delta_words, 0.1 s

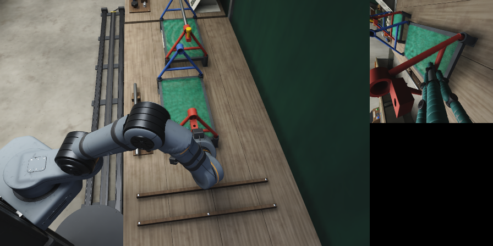R 35 820 562, -10 54 83, 89 42 -16, 20. Base. Camera 944, 1 81 59, 100 -1 0

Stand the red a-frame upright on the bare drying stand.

R left 1 tipaway 0 open 10
